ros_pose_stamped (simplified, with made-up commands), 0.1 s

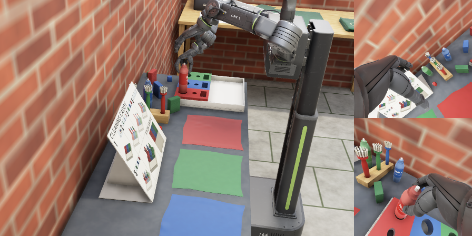R 504 28 164, -1 34 -94, 100 2 0, 37, tips 13 14 105, 20 63 105, 6 64 105, -8 35 47, -18 35 43. L 454 315 387, 0 0 -100, -100 0 0, 81, tips 13 10 103, 18 -89 104, 3 -90 105, -11 -90 102, -24 -88 86. Base. Camera 292 1920 996, 11 -86 -50, -99 -15 4
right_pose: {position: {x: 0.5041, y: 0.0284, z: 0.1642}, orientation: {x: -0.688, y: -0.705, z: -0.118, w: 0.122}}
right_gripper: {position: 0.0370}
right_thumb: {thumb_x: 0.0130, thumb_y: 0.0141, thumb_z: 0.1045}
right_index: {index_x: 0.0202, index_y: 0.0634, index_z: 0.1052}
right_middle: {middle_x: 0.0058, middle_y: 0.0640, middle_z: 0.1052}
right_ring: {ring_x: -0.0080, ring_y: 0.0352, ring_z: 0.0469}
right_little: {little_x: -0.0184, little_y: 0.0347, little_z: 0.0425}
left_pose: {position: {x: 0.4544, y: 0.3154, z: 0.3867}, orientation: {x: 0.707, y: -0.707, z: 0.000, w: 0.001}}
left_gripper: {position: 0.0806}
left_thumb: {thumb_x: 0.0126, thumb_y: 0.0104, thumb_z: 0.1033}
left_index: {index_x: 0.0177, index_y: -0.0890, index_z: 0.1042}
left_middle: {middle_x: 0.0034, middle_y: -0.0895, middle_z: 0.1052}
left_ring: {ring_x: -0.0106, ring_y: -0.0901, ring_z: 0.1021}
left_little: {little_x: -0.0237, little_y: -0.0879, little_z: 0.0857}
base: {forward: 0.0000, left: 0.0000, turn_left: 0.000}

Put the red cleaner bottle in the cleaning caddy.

right_pose: {position: {x: 0.5037, y: 0.0277, z: 0.1564}, orientation: {x: -0.689, y: -0.705, z: -0.116, w: 0.123}}
right_gripper: {position: 0.0224}
right_thumb: {thumb_x: 0.0170, thumb_y: 0.0381, thumb_z: 0.0985}
right_index: {index_x: 0.0188, index_y: 0.0513, index_z: 0.1026}
right_middle: {middle_x: 0.0053, middle_y: 0.0516, middle_z: 0.1015}
right_ring: {ring_x: -0.0090, ring_y: 0.0362, ring_z: 0.0469}
right_little: {little_x: -0.0182, little_y: 0.0347, little_z: 0.0425}
left_pose: {position: {x: 0.4542, y: 0.3154, z: 0.3868}, orientation: {x: 0.707, y: -0.707, z: 0.000, w: 0.001}}
base: {forward: 0.0002, left: -0.0001, turn_left: 0.000}
